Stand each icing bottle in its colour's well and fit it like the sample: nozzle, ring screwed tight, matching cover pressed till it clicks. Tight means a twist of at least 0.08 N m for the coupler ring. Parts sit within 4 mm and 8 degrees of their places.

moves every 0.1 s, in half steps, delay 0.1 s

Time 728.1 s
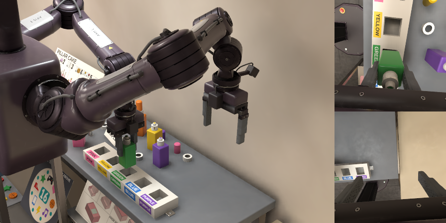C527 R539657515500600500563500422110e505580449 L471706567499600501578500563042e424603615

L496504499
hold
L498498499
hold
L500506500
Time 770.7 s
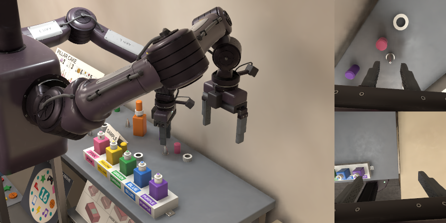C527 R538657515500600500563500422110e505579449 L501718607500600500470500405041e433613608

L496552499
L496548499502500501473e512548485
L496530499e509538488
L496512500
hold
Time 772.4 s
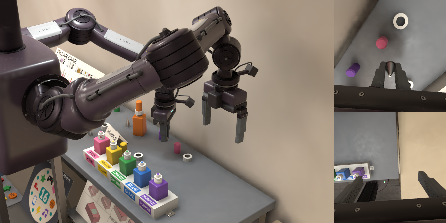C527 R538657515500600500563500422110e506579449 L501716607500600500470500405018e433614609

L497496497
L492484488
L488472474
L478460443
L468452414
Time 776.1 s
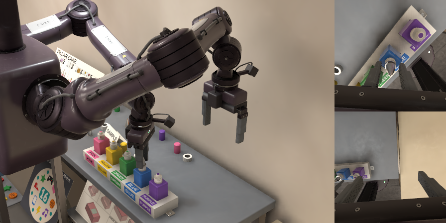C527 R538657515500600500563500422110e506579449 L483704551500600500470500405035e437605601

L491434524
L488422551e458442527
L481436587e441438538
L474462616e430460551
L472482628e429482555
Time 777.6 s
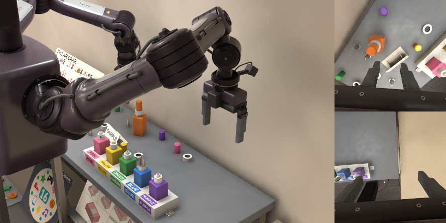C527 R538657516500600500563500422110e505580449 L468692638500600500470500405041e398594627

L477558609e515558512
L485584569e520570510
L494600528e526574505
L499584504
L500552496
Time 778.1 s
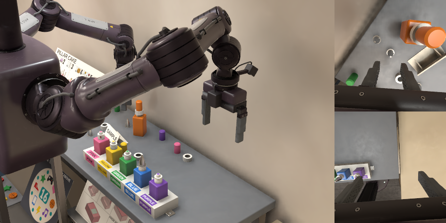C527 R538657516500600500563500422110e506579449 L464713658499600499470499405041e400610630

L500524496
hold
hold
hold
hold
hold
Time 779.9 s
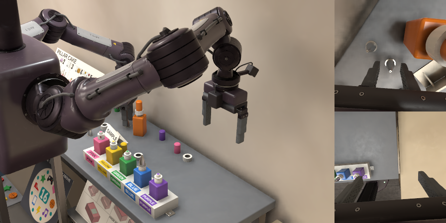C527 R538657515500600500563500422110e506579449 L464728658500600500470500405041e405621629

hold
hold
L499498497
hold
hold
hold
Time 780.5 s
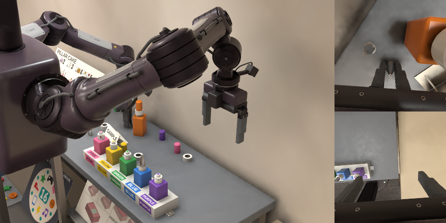C527 R538657515500600500563500422110e506579449 L464730658500600500470500405017e406622629

hold
L496472499
L496444499
L498434499
L496440499
L496464499
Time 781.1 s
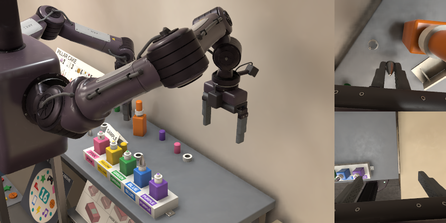C527 R538657515500600500563500422110e506579449 L464721658500600500470500405017e403616630

L499488497
L499498497
hold
L497496497
L497486486
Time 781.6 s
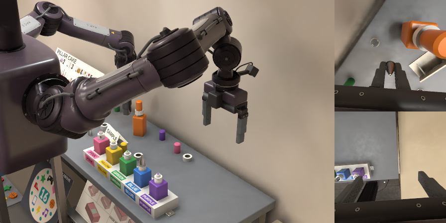C527 R539657515500600500563500422110e506579449 L464716658500600500470500405017e402614630

L494474470
L492464435
L491458403
R497498497 L488458383
L489460374
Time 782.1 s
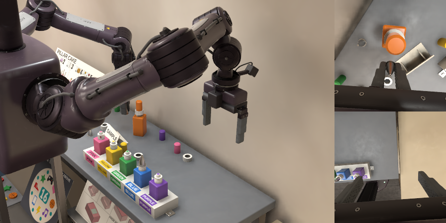C527 R538657515500600500563500422110e506579449 L463709644500600500470500405017e395609632

L490464372
L490468372
L490474371e526476488
L488478370e539470482
L487482374e542482484
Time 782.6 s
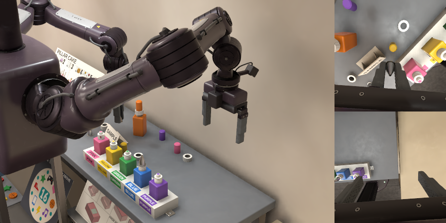C527 R538657515500600500563500422110e506580449 L461700609500600501470501405017e395604631

L490488383e549494482
L491502416
L495512451
L497508480
L498502495
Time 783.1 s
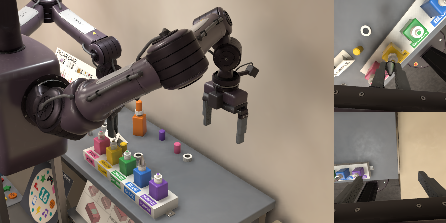C527 R539657515500600500563500422110e506580449 L459699583500600500470500405017e406602627

hold
hold
hold
hold
L497500501
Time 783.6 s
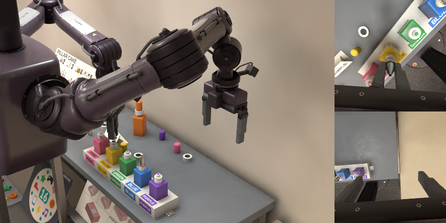C527 R538657515500600500563500422110e506580449 L459699582500600500470500405017e406603627

L495500502
hold
hold
hold
L498506499
L499514497
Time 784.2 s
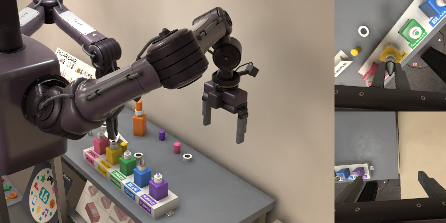C527 R538657515500600500563500422110e506580449 L458699583500600500470500405017e406603627

L499518497
L498518499501500498500
L497516501
L498510499
L498504499
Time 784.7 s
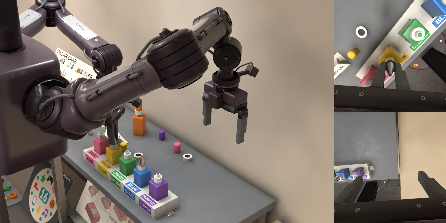C527 R539657515500600500563500422110e506580449 L459704582500600500470500405017e407605627

hold
hold
L496500500500500500517
hold
hold
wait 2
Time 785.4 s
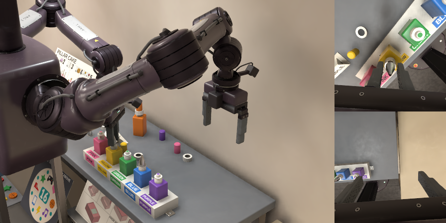C527 R539657515500600500563500422110e506580449 L458704582500600500470500405034e407606627

L498498499
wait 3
L497482501
L495462502500500500506
L482442515e470454502
L463434531e442442506
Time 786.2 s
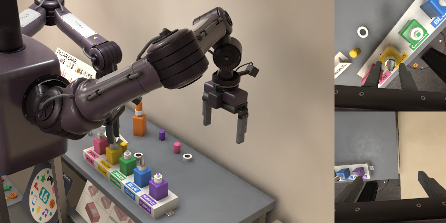C527 R539657515500600500563500422110e506580449 L458700583500600500470500405034e406604627

L437464556e415470517
L415506575
L409532584
L411542584
L413546581
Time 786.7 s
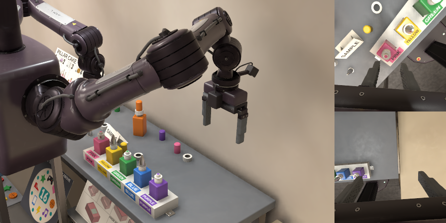C527 R538657515500600500563500422110e506580449 L441695599501600500470500405040e381599632

L413548579
L414550577
L417552576
L420552573e414554474
L426548567e429546474
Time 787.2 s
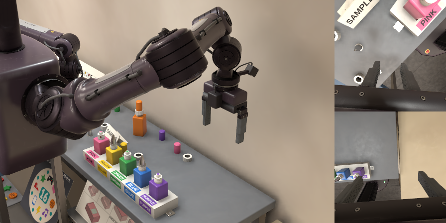C527 R538657515500600500563500422110e506580449 L418709621500600500470500405040e350613630

L445536550e456524480
L467522531
L485508512
L496500500
hold
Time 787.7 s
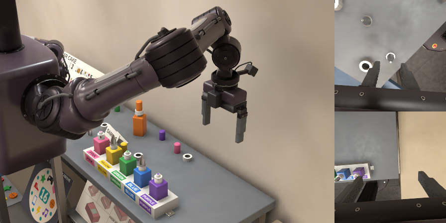C527 R538657516500600500563500422110e506580449 L405718633500600500470500405040e338620625

hold
hold
hold
L501498498
L501498496
hold
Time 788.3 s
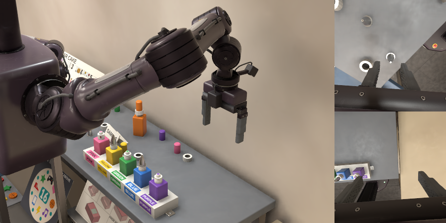C527 R538657515500600500563500422110e506580449 L406718633500600500470500405040e338620625

hold
hold
L499520497
L499542497
L498550499
L500548500500500500473
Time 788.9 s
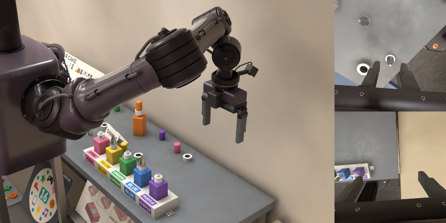C527 R538657515500600500563500422110e506580449 L406723633500600500470500405040e340620626

L501532498
L499512497
hold
hold
hold
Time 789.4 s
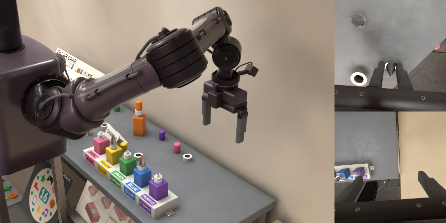C527 R538657515500600500563500422110e506580449 L406730633500600500470500405018e343621627

hold
hold
hold
hold
L499472497
L499446497
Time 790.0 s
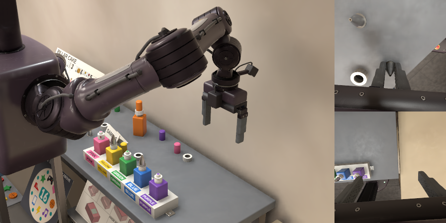C527 R538657515500600500563500422110e506580449 L406730633500600500470500405017e343621627

L497436497
L496440499
L498464499
L501488498
hold
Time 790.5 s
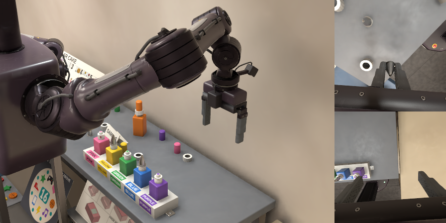C527 R538657515500600500563500422110e506580449 L405716633500600500470500405017e337620624

hold
L505488493
L514474484
L539460463
L563450444
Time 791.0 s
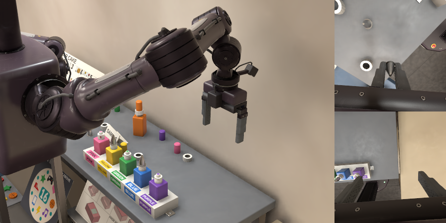C527 R538657515500600500563500422110e506580449 L407714631500600500470500405017e338620625

L578450433
L585454427
L589460422e613452529
L587464421e622440517
L583472426e622450505
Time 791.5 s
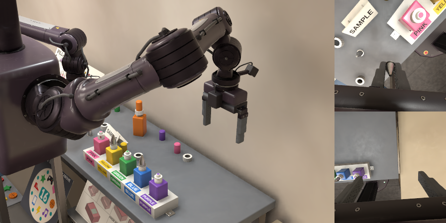C527 R538657515500600500563500422110e506580449 L429701613500600500470500405017e361611633

L576484432e613456493
L554498452e583470490
L529508474
L510508489
hold
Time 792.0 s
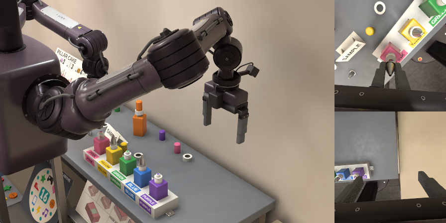C527 R539657515500600500563500422110e506579449 L446698598499600500470500405017e387602632

hold
hold
hold
hold
hold
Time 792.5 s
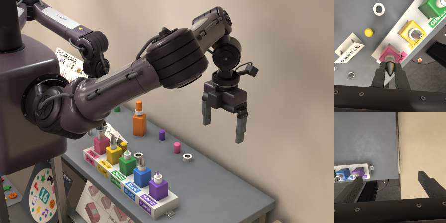C527 R538657515500600500563500422110e506580449 L447699598500600500470500405017e387602632

L496500500
hold
hold
hold
L498506499
L498514499
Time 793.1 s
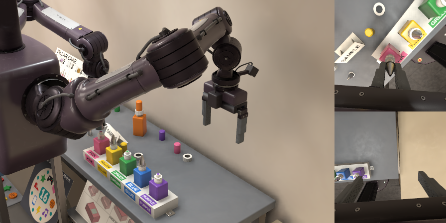C527 R538657515500600500563500422110e506580449 L446699598500600500470500405017e387602632

L497518501
L498518499
L496514499
L496510499
hold
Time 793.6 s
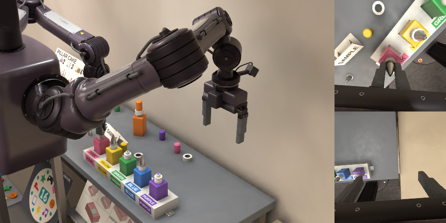C527 R538657515500600500563500422110e506580449 L446703598500600500470500405017e388604632

L498500499
hold
hold
L498500499500500500517
hold
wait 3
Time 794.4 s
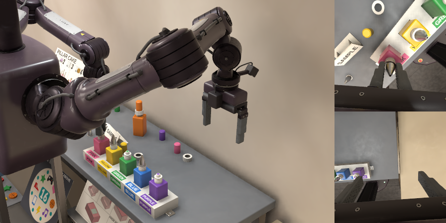C527 R538657515500600500563500422110e506580449 L446704598500600500470500405028e389605633

hold
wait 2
L498478499
L497458503501500498506
L487442523
L476442547
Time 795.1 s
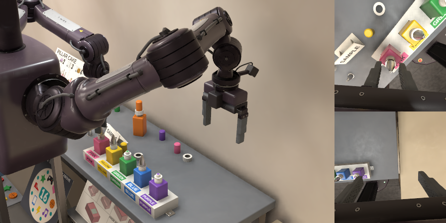C527 R539657515500600500563500422110e506579449 L446700599500600500470500405034e387603632

L465484577e440500501
L457536599e441520504
L456566607
L457574604
L460574596
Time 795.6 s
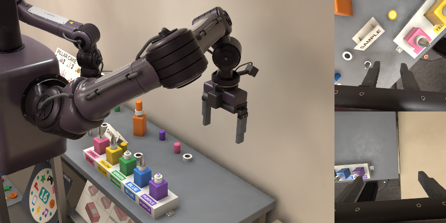C527 R538657515500600500563500422110e506579449 L438701620501600500470500405040e370605633

L462570584e478542502
L471554560
L482532538
L493514519
L497504503
